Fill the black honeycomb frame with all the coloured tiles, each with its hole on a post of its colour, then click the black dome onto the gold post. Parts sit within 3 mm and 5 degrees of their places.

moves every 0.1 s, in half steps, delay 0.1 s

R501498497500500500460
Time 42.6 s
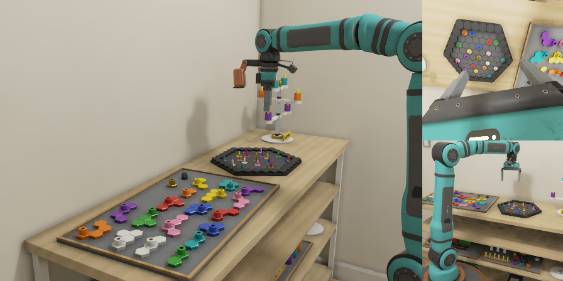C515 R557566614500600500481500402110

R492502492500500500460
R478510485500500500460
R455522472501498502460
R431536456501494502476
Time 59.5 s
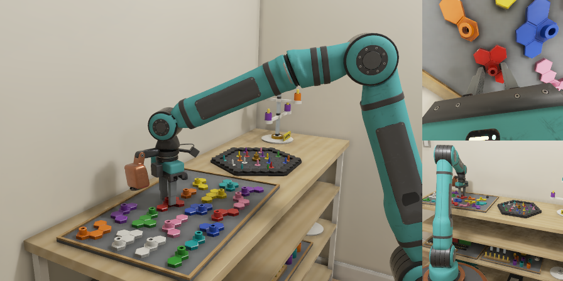C515 R474620529500600500560500420034

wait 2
R502496499
R502490499
R502480499
R503464501
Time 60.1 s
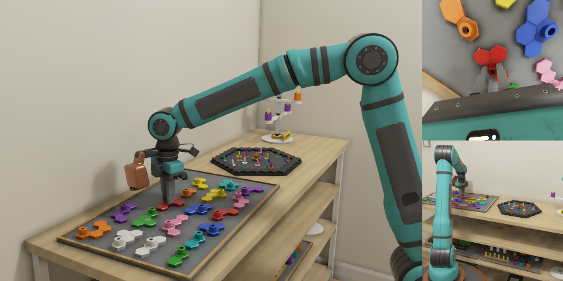C515 R474620529500600500560500420018

R503452501
R502448499
R500452500
R500468500
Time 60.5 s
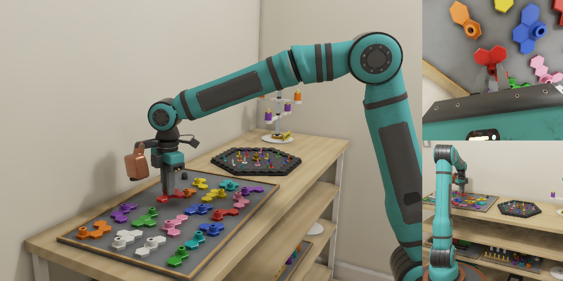C515 R474612529500600500560500420018

hold
hold
hold
R513488510
R528480525
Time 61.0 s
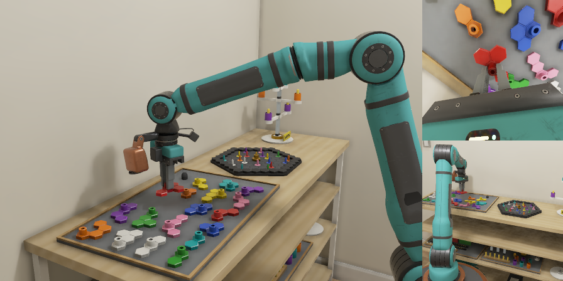C515 R474609529500600500560500420018

R551474547500504500500
R571478567500510500500
R583482581500520500500
R590486585502530499500
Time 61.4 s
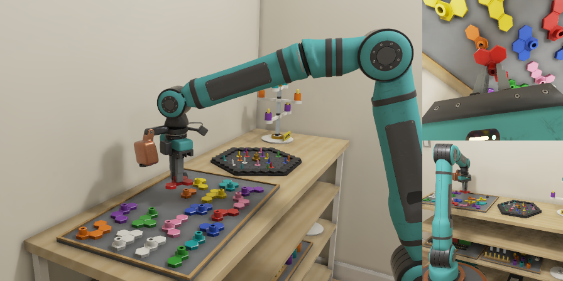C515 R482605537500600500558500419018

R589490584502538499500
R587492584502540499500
R586492582502542499500
R586494582502542499500
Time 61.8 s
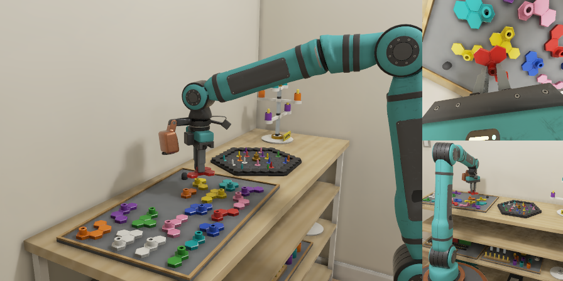C515 R498603553500600500538500408018

R586494582502544499500
R587496584502544499500
R587496584502544499500
R589498584502542499500
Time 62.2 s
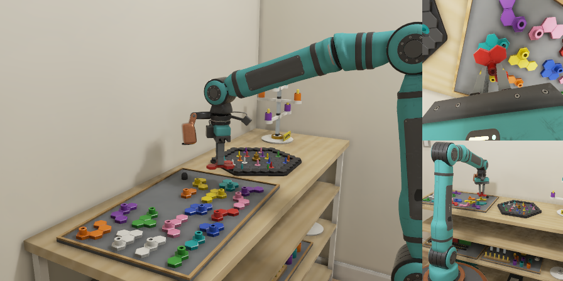C515 R515603569500600500511500401018

R586498582500542500500
R586500582500542500500
R586500582502542499500
R587500584502542499500
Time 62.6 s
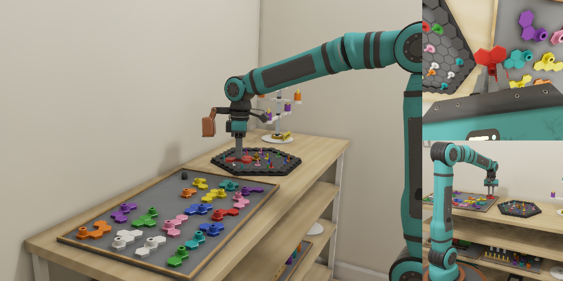C515 R531603585499600499483499401018

R588500586502538499500
R590504585502532499500
R589508584501522497500
R583514580501512497500
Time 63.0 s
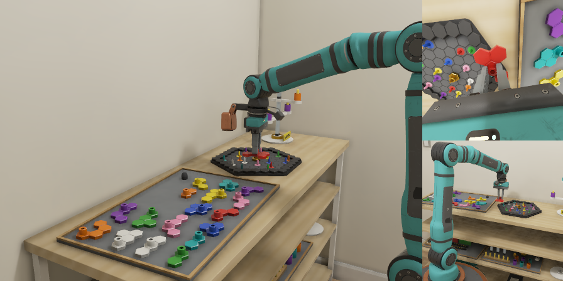C515 R548604601499600500459499409018

R566518565502506499500
R549520546
R528516525502500499500
R514510511
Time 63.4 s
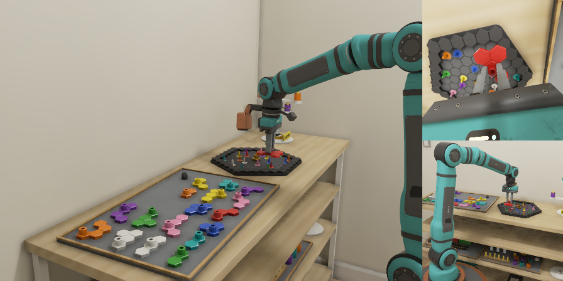C515 R561607614499600500453500412018

hold
hold
hold
R499508498
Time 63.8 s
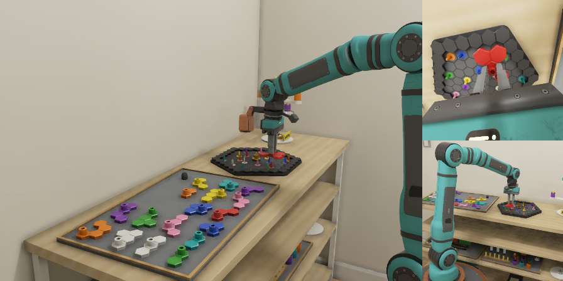C515 R563609616500600500453500412018

R499518498
R499530498
R501532497
R501530497
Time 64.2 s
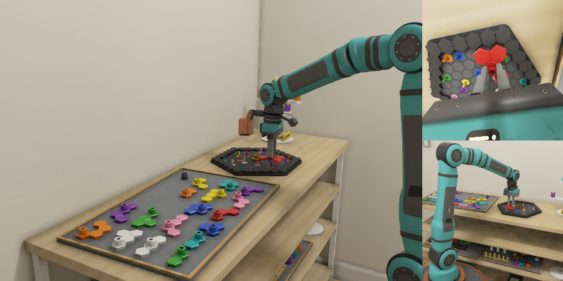C515 R562613616500600500453500411018

R501526497
R501522497
R501518497
R501510497
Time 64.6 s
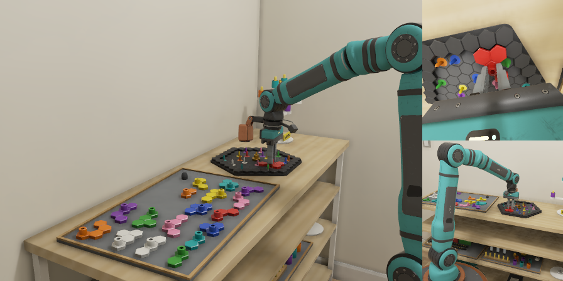C515 R562619616500600500453500411018

R501506497
hold
hold
R502498499
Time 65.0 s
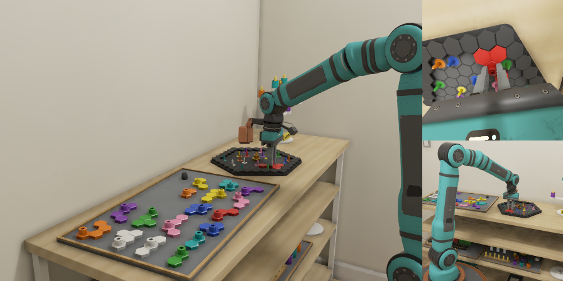C515 R562620616500600500454500411018

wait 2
R502498499500500500510
R501498497500500500508
R501498497
hold
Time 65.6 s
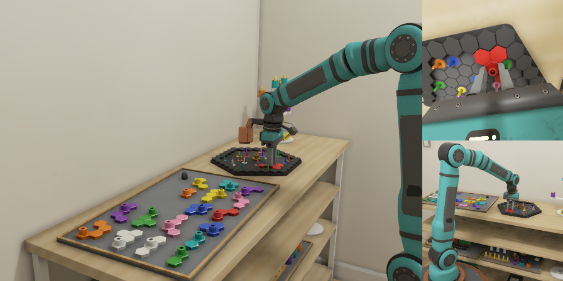C515 R562620616500600500453500411026

R502488499
R502472499
R497458493
R489454485
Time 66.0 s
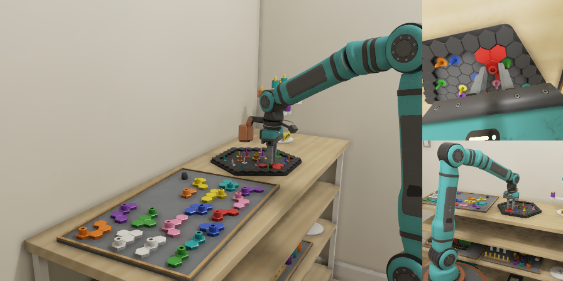C515 R562618616500600500453500411026

R471456469500500500510
R449460448
R429468428500496500500
R420478417500494500500
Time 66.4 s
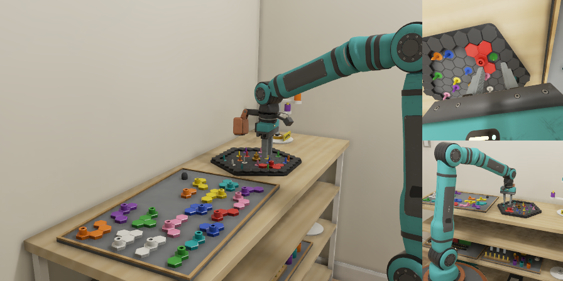C515 R555610609500600500454500411036

R416486412500490500500
R414492413501486502500
R414496413499482503500
R416498412498480501500
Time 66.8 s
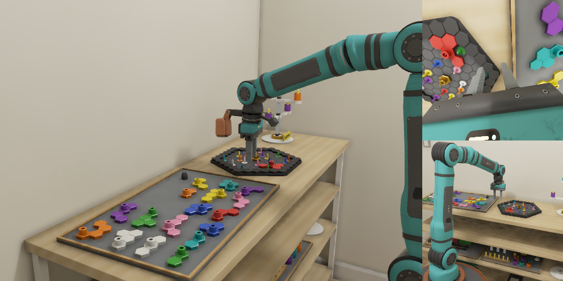C515 R539608593500600501460501408036

R416500412498478501500
R413500411500478500500
R413500411499478503500
R413500411498476501500
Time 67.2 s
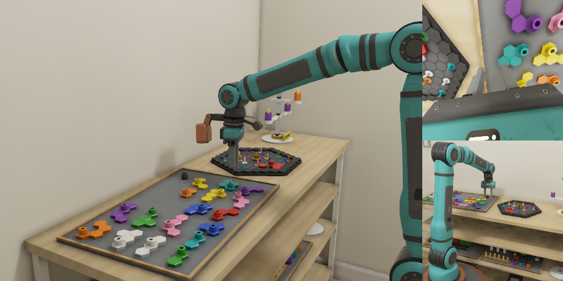C515 R522608577501600501474501404036

R414500413498476501500
R414500413500478500500
R414500413499478503500
R414498413499478503500
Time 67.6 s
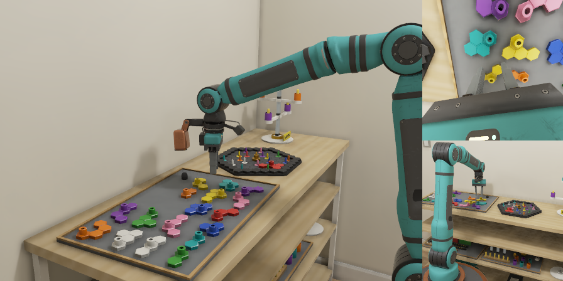C515 R506608560501600501488501401036

R414498413498476501500
R414498413500478500500
R414500413498478501500
R414498413498478501500
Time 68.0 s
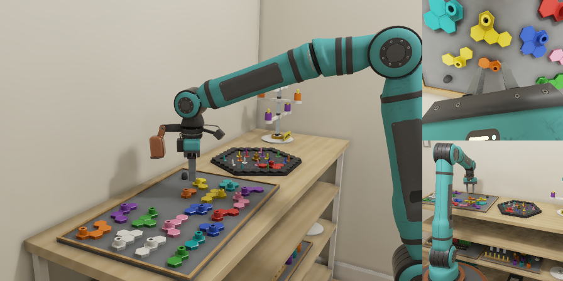C515 R489608544500600501503501400036

R414496413498476501500
R414496413500476500500
R417496414499478503500
R415496415499478503500
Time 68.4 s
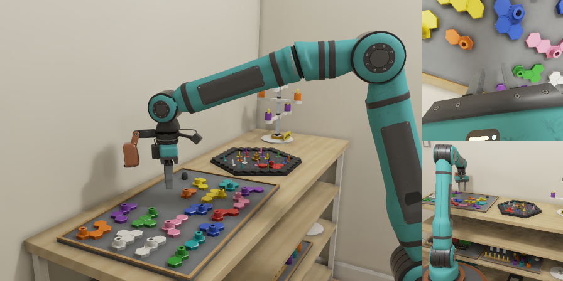C515 R472608527501600501519501402036

R415496415498478501500
R414494413500478500500
R415496415500482500500
R415494415498484501500
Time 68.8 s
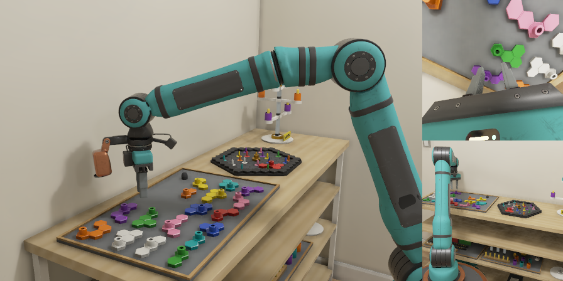C515 R456607511501600501533501406036

R415496415498488501500
R417498414498490501500
R418502416
R419506420
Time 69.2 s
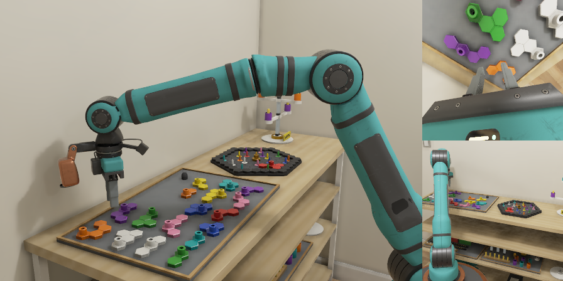C515 R439607495501600500540500408036

R430508430
R449512448
R469510468
R485506485
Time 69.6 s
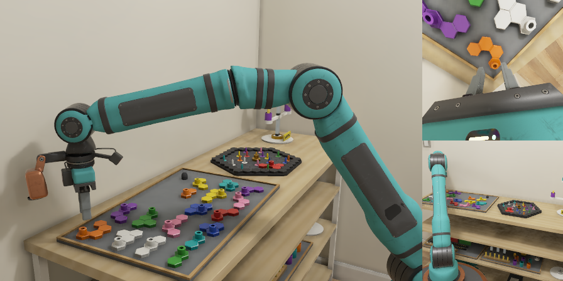C515 R427610482501600500541500409036

R493502494
R500500500
hold
R503498501
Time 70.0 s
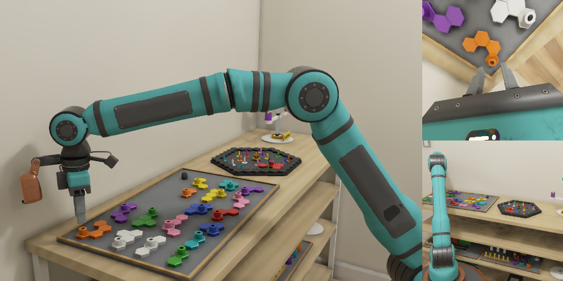C515 R425611481500600500540500409036

hold
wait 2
R503496503
R504496505
hold
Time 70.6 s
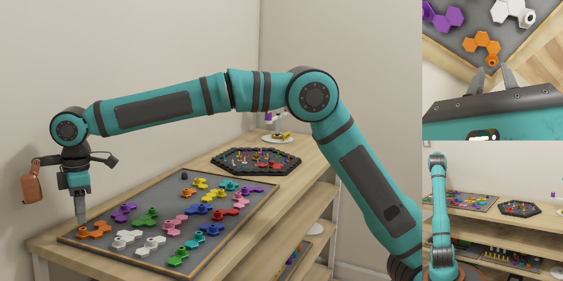C515 R425611481500600500540500409036

hold
hold
R503508501
R503518501
R503530501
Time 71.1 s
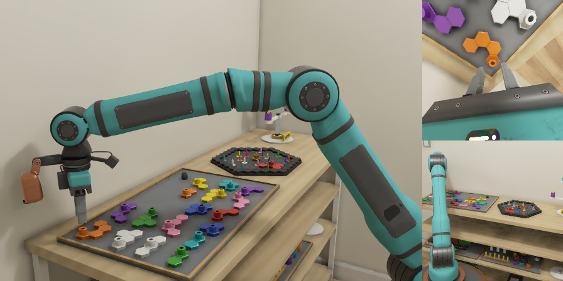C515 R425611481500600500540500409036

R503534501
R503530501
R503524503
R503514501
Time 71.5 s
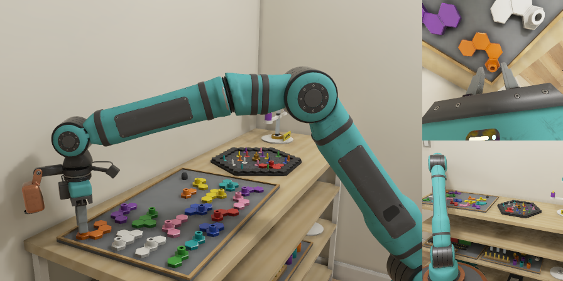C515 R425618481500600500540500409036

R501508502
hold
hold
R503496501500500500464
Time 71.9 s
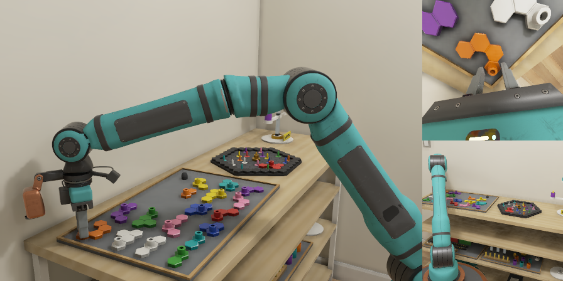C515 R425620481500600500540500409036

hold
hold
hold
hold
R503490501
